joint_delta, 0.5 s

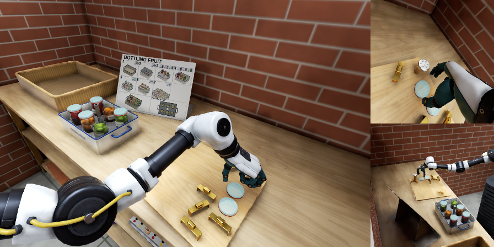R joints 48 44 50 0 -79 56, 485 -710 76, 0 -1 -100, 13 -99 1, 68, tips 15 5 124, 23 88 125, 6 88 125, -10 40 66, -22 39 59. Torso joints 278. Base. Camera 87 -627 525, 80 20 -56, 27 -96 4

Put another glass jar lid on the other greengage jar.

R474485474495544523494t500503500i500496500m500497500r500500500l500500500
